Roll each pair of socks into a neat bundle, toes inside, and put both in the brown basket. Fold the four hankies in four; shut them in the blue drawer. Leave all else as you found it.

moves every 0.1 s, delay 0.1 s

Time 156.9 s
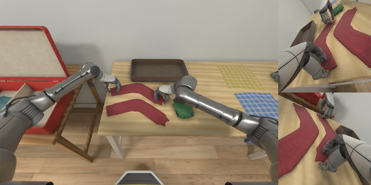C550 R535657363500600500421500562037t514525634i525577636m507577635r488578632e618607287 L454657384500600500404500473036t514476634i525423635m507423635r488422631e388599303 E500550

L500501499
R500500499 L500501499
R500501499 L500501499
hold
R500501499 L500501499
L500502499
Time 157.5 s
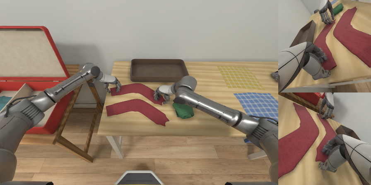C550 R534658364500600500421500562036t514525634i525577636m507577635r488578632e617607287 L454658384500600500404500473036t514476634i524423635m507423635r488422631e389599303 E500550

R500502499 Li501499500
hold
L500502499
hold
Rm500501501 L499502499i500499501m500499501
Ri500501500
Li500498501m499498501
hold
Rt500502500i500499500m500499500r500498500 L500503499t500498500i500501500m500501500r500501500
R499501500t501505500i500496500m500495500r500494500 L501503499t501494500i500505500m500505500r500504500
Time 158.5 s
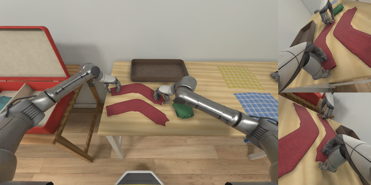C550 R534658364500600500421499562036t514525634i525577635m507577635r488577632e617608287 L454658385501600500404501473035t514476634i525424635m506423635r488422631e389599303 E500550

R498501501t501505500 L502502500i500505500
R498501501t501505500i500496500m500495500r500494500 L502502500t501495500i500505500m500504500r500504500
R498501501t501504500i500496500m500495500r500494500 L502503499t501496500i500505500m500505500r500504500
R498501501t501504500i500496500m500495500r500494500 L502502499t501496500i500505500m500504500r500504500
R498501501t501504500i500496500m500495500r500494500 L502502500t501496500i500505500m500504500r500504500
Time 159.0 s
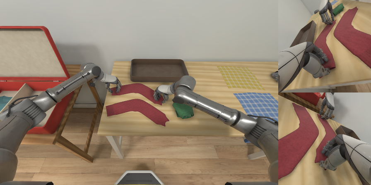C550 R533658365500600500421499562022t516532634i525570635m507569635r488567632e616608288 L455658385501600500404501473020t516468634i525431635m506431635r488429631e390600304 E500550

R498501501t501504500i500496500m500495500r500494500 L502503500t501496500i500505500m500504500r500504500
R498502501t501504500i500496500m500495500r500494500 L502503499t501496500i500505500m500504500r500504500
R498502501t501504500i500496500m500495500r500494500 L502503499t501496500i500505500m500504500r500504500
R498502500t501504500i500496500m500495500r500494500 L502503499t501496500i500505500m500504500r500504500
R498502500t501504500i500497500m500495500r500494500 L502503499t501496500i500505500m500504500r500504500
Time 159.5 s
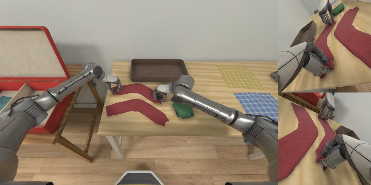C550 R532658366500600500421499562009t516538634i525564635m507562635r488558632e615608289 L457658386501600500404501473007t517462634i525438635m506437635r488435631e391600304 E500550

R498502500t501504500i500497500m500495500r500494499 L502503499t501496500i500505500m500504500r500504500
R499502500t501504500i500497500m500495500r500495499 Lt501496500i500505500m500504500r500505500
Rt501504500i500497500m500496500 Lt501495500i500505500m500504501r500505500
Rt501504500i500497501m500495500 L499504498t501494500i500501500m500504501r500505500
Rt501505500i500497501m500495500 Lt501493499m500505500r500505500
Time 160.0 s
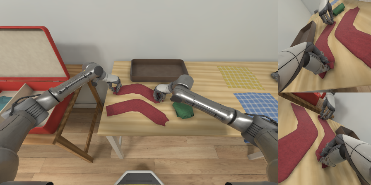C550 R531658366500600500421499562000t517542635i524559635m507557635r488552631e614608290 L458658386501600500404501473001t517460636i525443636m506442636r488442631e392600305 E500550

Rt501506500i500496500m499500500 Lt501497499m500506499r500505500
Rt501506499i500494499m500501499 Lt501491498i499505499m500502499r500505500
Rt501503499i500494499 Lt502485495i498509497m500503498
Rt501510497i499496498m500496499 Lt503478493i498511496m500504497
Rt502517494i498494497m499494498 Lt503478492i498512495m500506497
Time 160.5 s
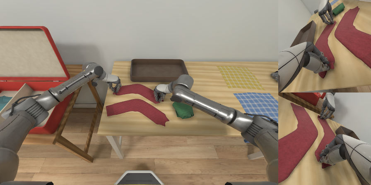C550 R531657366500600500421499562000t517542636i525555636m507557635r488552631e614608290 L458658386500600500404501473000t517459636i525444636m507443636r488448631e392600305 E500550

Rt503522492i498492496m499493498 Lt503478492
Rt503522492i498492496m500493498 L499504498t503479493i497511496
Rt503522492i498492496 Lt503479492
Rt503522492i498492496 Lt503479492
Rt503523492i498492496 Lt503479492
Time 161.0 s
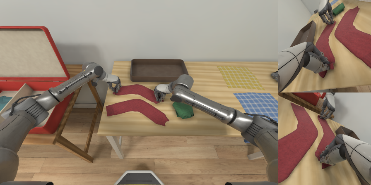C550 R531657366500600500421500562000t517541636i524554635m507555636r488551631e614608290 L458658386500600500404500473000t517459636i525444636m507443636r488448631e392600305 E500550

Rt503523492 Lt503479493
Rt503523492i498492496 Lt503478493
Rt503523492 Lt503478493
Rt503523492 Lt503478492
Rt503523492 Lt503478492
Rt503523492 Lt503478492
R500502499t503523492 L500502498t503478492
R499498498t503523492 L500499498t503478492
R499493498t503523492m499494497 L501495498t503478492i497512495
R498488498t503523492 L503488497t503478492
R497484497t503523492 L503483496t503478492
R498483496500501500500t503523492 L502482495t503479492
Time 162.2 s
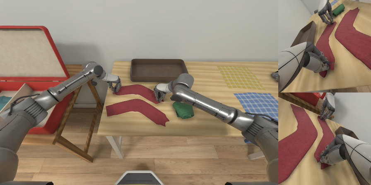C550 R530654365500600500421500562000t517541636i524554635m507555636r488551631e615606290 L458654385500600500404500473000t517458636i525444636m507443636r488448631e390598304 E500550

R499483496t503523492 L502483495500500501500t503479492
R499484495t503523492 L501484494t503479492
R500485493t503523492 L500485493t503479492
R500486491t503523492 L500486491t503479492
R499487489t503523492 L500487488t503478492
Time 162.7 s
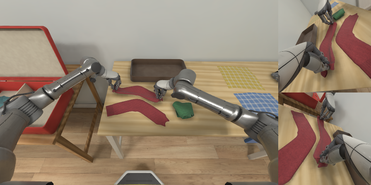C550 R530646363500600500422500563000t517541636i524554635m507555636r488551631e617604291 L459646382499600500404499473000t517459636i525444636m507443636r488448631e387595304 E500550

R500489488t503523492 L500489487t503478492
R501490488t503523492 L500490486t503478492
R500490487t503523492 L500491485t503478492
R500491486t503523492 L500492485t503478492
R500493485t503523492 L500493485t503478492
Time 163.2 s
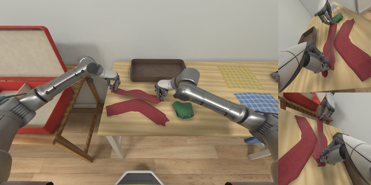C550 R530640357500600500422500563000t517541636i524554635m507555636r488551631e620603289 L459641375499600500404499473000t517459636i525444636m507443636r488448631e382595300 E500550

R500495485t503523492 L499494484t503478492
R500498484t503523492 L499497483t503478492
R500500484t503523492 L500500483t503478492
R500502485t503523492 L500501483t503478492
R500503485t503523492 L500503483t503478492
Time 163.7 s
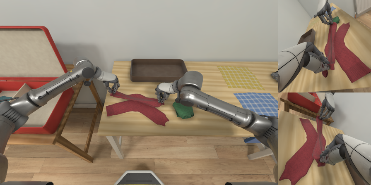C550 R530639349500600500422500563000t517541636i524554635m507555636r488551631e622604285 L459639367499600500404499473000t517459636i525444636m507443636r488448631e377595295 E500550

R500505485t503523492 L500504484t503478492
R500505485t503523492 L500506484t503478492
R500506486t503523492 L500507485t503478492
R500507488t503523492 L500507487t503478492
R500506490t503523492 L500505490t503478492
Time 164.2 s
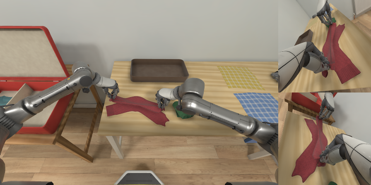C550 R530642342500600500422500563000t517541636i524554635m507555636r488551631e624607280 L459642359499600500404499473000t517459636i525444636m507443636r488448631e375598290 E500550

R500504493t503523492 L500503493t503478492
Rt503523492 Lt503478492
Rt503523492 Lt503478492
Rt503523492 Lt503478492
Rt503523492 Lt503478492
Rt503523492 Lt503478492
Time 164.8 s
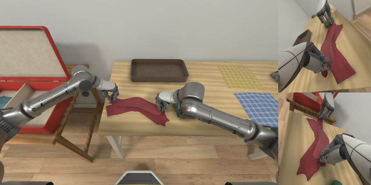C550 R530643340500600500422500563000t517541636i524554635m507555636r488551631e624607278 L459644357499600500404499473000t517459636i525444636m507443636r488448631e374598289 E500550

R500500498t503523492 L500500498t503478492
R500502498t503523492 L500502497t503478492
R500505497t503523492 L500504496t503478492
R500507495t503523492 L500506496t503478492
R501508494t503523492 L500508495t503478492
R501509494t503523492 L500508494t503478492
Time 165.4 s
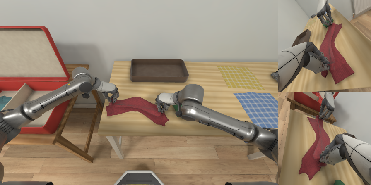C550 R530647338500600500422500563000t517541636i524554635m507555636r488551631e624609276 L458647355499600500404499473000t517459636i525444636m507443636r488448631e374600287 E500550

R500509494500499500500t503523492 L500508493500499499500t503478492
R500508494t503523492 L500508493t503478492
R500508494t503523492 L500507493t503478492
R500508493t503523492 L500508493t503478492
R500507493t503523492 L500508492t503478492
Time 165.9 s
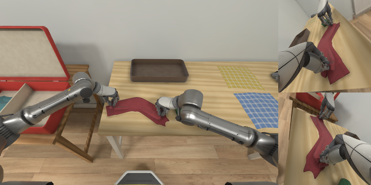C550 R530652335500600500421500562000t517541636i524554635m507555636r488551631e624611273 L458652352500600500404500472000t517459636i525444636m507443636r488448631e373602284 E500550

R501507493t503523492 L500507492t503478492
R501508492t503523492 L500506493t503478492
R501507492t503523492 L500507492t503478492
R501506493t503523492 L500506492t503478492
R501505494t503523492 L499504494t503478492
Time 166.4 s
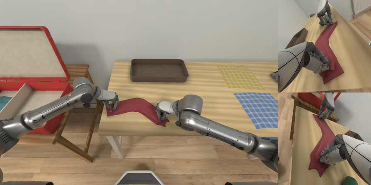C550 R531655332500600500421500562000t517541636i524554635m507555636r488551631e624613269 L459655348500600500404500472000t517459636i525444636m507443636r488448631e373604281 E500550

R500503496t503523492 L499503496t503478492
Rt503523492 Lt503478492
Rt503523492 Lt503478492
Rt503523492 Lt503478492
Rt503523492 Lt503478492
Rt502520493i499494497m499496498r500502501 Lt502481493i498510496m499505497r500499500
Rt500507497i500504500m500505500r500511502 Lt500494497i500499499m499496499r500490501
Rt498490498i500517500m500517500r500518501 Lt498510499i500487500m499486500r500482501
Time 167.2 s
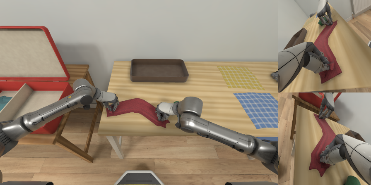C550 R531657331500600500421500562000t517541636i525554635m506555636r488553631e624614268 L458657347500600500404500472000t517458635i525444636m507443636r488448631e373605280 E500550

Rt497484498i500518500r500521500 Lt497517499i500480500m499482500r500477501
Rt497481499i500522498m500516500 Lt497519499i499480499m500484500r500486499
Rt498489500i500517498m500509500r500509499 Lt498510500i500489500m500492500r500491499
Rt499497500i500507500m500506500 Li500497500
Ri500500501
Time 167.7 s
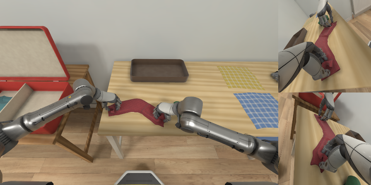C550 R531657331500600500421500562035t514525634i524577635m507575635r488575632e624614268 L458657347500600500404500472036t514475634i525423635m506424635r488425631e373605280 E500550

R501499499m500501500
R502499498i500498500 L499499499
L498499498
R502500497 L497499498
R502500497 L497499498
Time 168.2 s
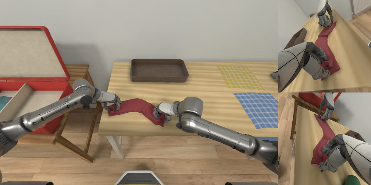C550 R531657331500600500421500562036t514525634i524577635m507577635r488577631e625613267 L458657347500600500404500472036t514476634i525423636m506423635r488423631e372604279 E500550

R502499498 L498499499
R502499498 L498499499
R502499497 L497499499
R503499497 L497499498
L498499498
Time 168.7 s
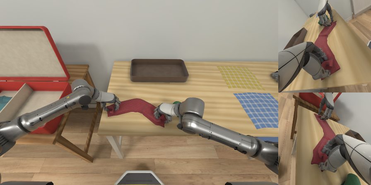C550 R532656329500600500421500562036t514525634i524577635m507577635r488577631e626613266 L456657347500600500404500472036t514476634i525423636m506423635r488423631e371604279 E500550

R502500498 L498500498
R502500498 L498500499
R502499498 L497499499
R502499497 L497499498
R502499497
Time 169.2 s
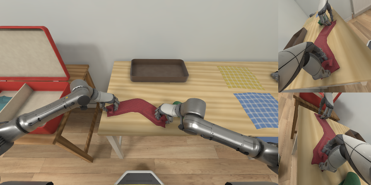C550 R533657329500600500421500562036t514525634i524577635m507577635r488577631e627612265 L455657346500600500404500472036t514476634i525423636m506423635r488423631e370603278 E500550

hold
L500499499
hold
hold
R500496499t500498500i500501500m500501500r500502500 L500495499
R500492499 L500490499
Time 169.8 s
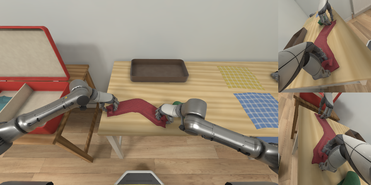C550 R534656328500600500421500562036t514525634i524577635m507577635r488578631e627612265 L454656346500600500404500472036t514476635i525423636m506423635r488423631e370603278 E500550

R500489499r500501500 L500484499501501500500
R500488499 L500480499
R501489499501500500500 L499479499
R501491499501500501500 L499479498
R501494498501500501500 L498479497
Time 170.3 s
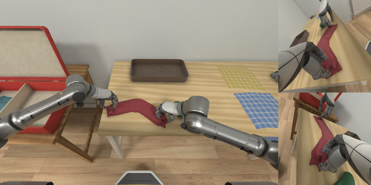C550 R534651328499600501421499562039t514523634i524578635m507578635r488579631e628610266 L454646346500600500404500473036t514476635i525423636m506423635r488423631e368598279 E500550

R501495498501500501500 L497480496
R501495498501500502500 L495480495
R501496498502500502500 L495481495
R501498497 L495485495
R501499497501500501500 L497489496
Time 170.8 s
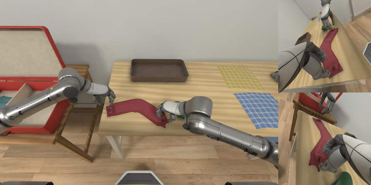C550 R534649328497600503421496562039t514523634i524578635m507578635r488579631e630609264 L452636344500600501404500473036t514476635i525423636m506423635r488423631e364592279 E500550

L498494498
hold
hold
R500501499t500498500i500502500m500502500r500502500
R500503499t499495500i500505500m500505500r500505500
R499506499i500505500m500505500
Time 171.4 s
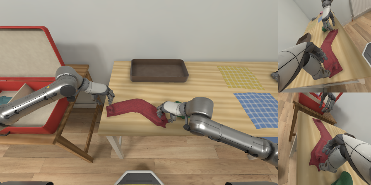C550 R535649328496600503422495562039t514523634i524578635m507578635r488579631e630610263 L451635344500600500404500473036t514476635i525423636m506423635r488423631e363591279 E500550

R499508498500501500500
R499508498
R500508499
R500508499
R500508499
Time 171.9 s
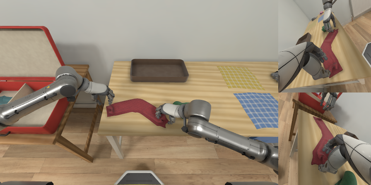C550 R534654327496600503422495562049t513518634i524583635m507583635r488584631e628612261 L451635344500600500404500473036t514476635i525423636m506423635r488423631e363591279 E500550

R500507499
R500504499
R500502499
hold
hold
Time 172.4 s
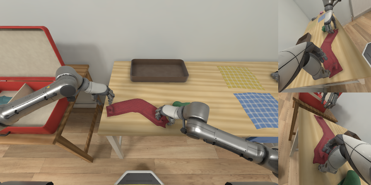C550 R534657327496600503422495562049t513518634i524583635m507583635r488584631e628613260 L451635344500600500404500473036t514476635i525423636m506423635r488423631e363591279 E500550

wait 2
R500501499
hold
R500501499
R500502500
hold
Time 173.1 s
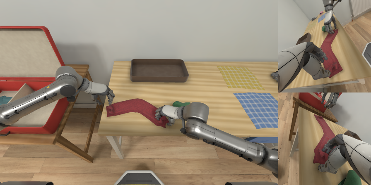C550 R534657327496600503422495562049t513518634i524583635m507583635r488584631e627614260 L451635344500600500404500473036t514476635i525423636m506423635r488423631e363591279 E500550

Rm500501500
hold
R501502499i501501500
hold
hold
R500501499
Rt500499500
hold
Rm499501501
Ri500501501
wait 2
Ri500501500m500501500
Rt500503500i500495500m501497500r500497500
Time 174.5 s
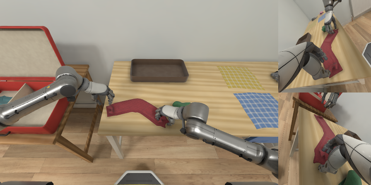C550 R534657328496600504422495562049t513518634i525583636m506584635r488584631e627614260 L451635344500600500404500473036t514476635i525423636m506423635r488423631e363592279 E500550

R500501500t501505501i500494500m501495500r500495500 L500499499
R499501500t501505500i500494499m500495500
R499502500t501505500i500493499m500495500r500495500
R499502500t501505500i500494500m500495500r500495500
R499501500m500495500r500495500
R499501500t501505500i500495500m500495500r500495500
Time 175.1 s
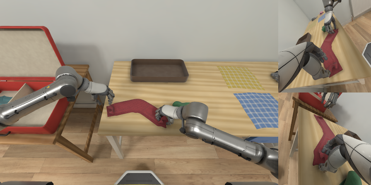C550 R533657328496600504422495562036t514524634i525575636m507576635r488576631e627614261 L451635344500600500404500473036t514476635i525423636m506423635r488423631e363591279 E500550

R499502500t501505500i500494500m500495500r500495500
Rt501505500i500494500m500495500r500495500
R500501499t501505500i500494500m500495500r500495500
R500502500t501505500i500493500m500495500r500495500
R500502500t501505500i500493500m500495500r500495500
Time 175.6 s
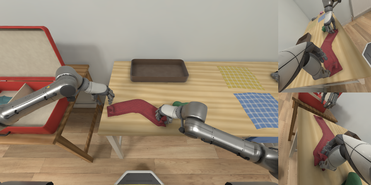C550 R533657329496600504422494562022t515530634i525568636m507569635r488568631e626614262 L451635344500600500404500473036t514476634i525423636m506423635r488423631e363591279 E500550

R500502500t501505500i500493499m500495500r500495500
R500503500t501505500i500492499m500495500r500495500
R500503499t501505500i500493499m500495500r500495500
R500503499t501505500i499494500m500495500r500495500
R500503499t501505500i499494500m500495500r500495500
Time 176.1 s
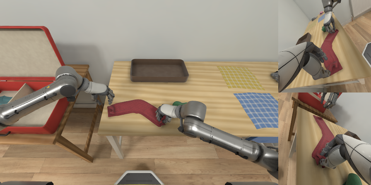C550 R532657329496600504422494562006t516537635i525559636m507561635r488560631e626615262 L451635344500600500404500473036t514476634i525423636m506423635r488423631e363591279 E500550

Rt501506500i500494499m500495500r500495500
Rt501506500i500494499m500495500r500495500
Rt501508500m500494500r500495500
R502503498499500500500t501507498i499497499m500498499
Rt502515495i498493497m499495498
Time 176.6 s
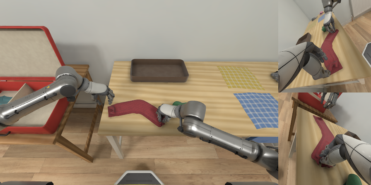C550 R531657330496600504422494562000t517540636i526553636m507556636r488552632e626615263 L451635344500600500404500473036t514476635i525423636m506423635r488423631e363591279 E500550

R501503499t503521493i497490496m499493497
Rt503524492i497489496
Rt503524492
Rt503524492
Rt503523492
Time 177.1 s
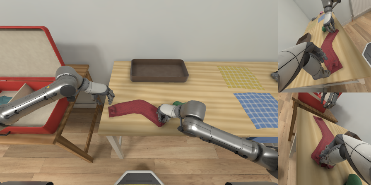C550 R531657330496600503422495562000t517540636i526553635m506555635r488551631e625615263 L451635344500600500404500473036t514476634i525423636m506423635r488423631e363591279 E500550

R500499499499500499500t503523492
R500497499498500497500t503523492
R500495500496500495500t503523492
R498490502494500492500t503522492
R496487503492500490500t503522492
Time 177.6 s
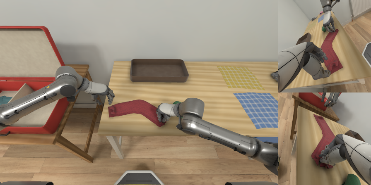C550 R531655330503600498422504562000t517541636i526553636m506555636r488551631e624613270 L451635344500600500404500473036t514476634i525423636m506423635r488423631e363591279 E500550

R494487504491500489500t503522492
R493490505490500488500t503522492
R492492505490499487500t503522492
R491494506490500487500t503522492
R490495507490500487500t503522492
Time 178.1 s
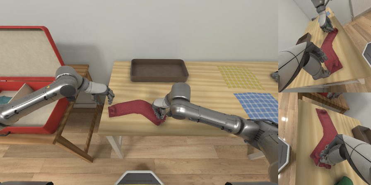C550 R528650332526594480426533559000t517541636i526554636m506554636r488551631e613608291 L451635344500600500404500473036t514476635i525423636m506423635r488423631e363591279 E500550

R490497507489500487500t503522492
R490498507489500487500t503522492
R489501507490500487500t503522492
R489504508491500488500t503522492e469490527
R490507507492500490500t503522492e474485526
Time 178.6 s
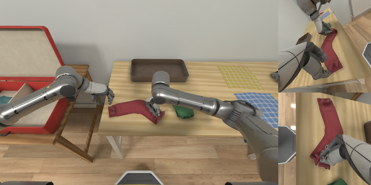C550 R524650335547580462438561549000t517541636i526554636m506554636r488551631e597603308 L451635344500600500404500473036t514476635i525423636m506423635r488423631e363591279 E500550

R492508506493500491500t503522492e477485522
R494508505495500493500t503522492e479490516
R495507504497500495500t503522492e484492511
R497504502498500497500t503522492e490494507
Rt503522492e496497503
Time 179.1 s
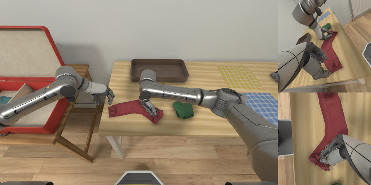C550 R521654338557569455446573543000t517541636i526554636m506554636r488551631e587597316 L451635343500600500404500473036t514476634i525423636m506423635r488423631e363591278 E500550

Rt503522492
Rt503522492
Rt503522492
Rt503522492
Rt503522492
Rt503522492
Rt502515494i497494497m500499498r500504500
Rt500503497i499505500m500506499r500509500
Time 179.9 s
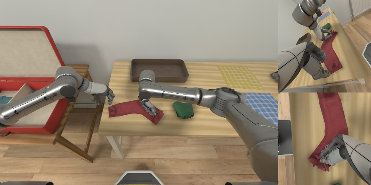C550 R520654338557569455446573543000t517541636i526554636m506554636r488551631e587597316 L451635343500600500404500473036t514476635i525423636m506423635r488423631e363591278 E500550

Rt499495499i499511500m500510500r500509499
Rt499493500i499511500m500510501r500509500
Rt499492500i499509499r500508500
Rt499497500i500503500m500503500
hold
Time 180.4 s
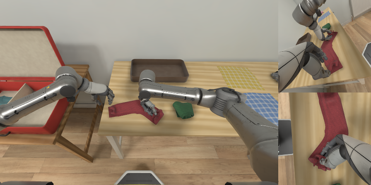C550 R520654338557569455446573543014t516535634i524566635m506565635r488565631e587597316 L451635343500600500404500473036t514476635i525423636m506423635r488423631e363591278 E500550

Rm500502500
R501500499
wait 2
Rm500502501
R500499500500500501500
R498499501501500501500m500503501
R496498503502500502500
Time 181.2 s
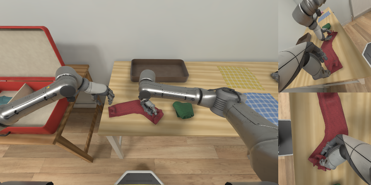C550 R520654338556570455446572543014t516535634i525566636m506565635r488566631e587597316 L451635343500600500404500473036t514476634i525423636m506423635r488423631e363591279 E500550

R495497504502500503500
R495497504502500503500m501502501
R495498504502500502500m501501501
R496498503501500502500m500499500
R497498502
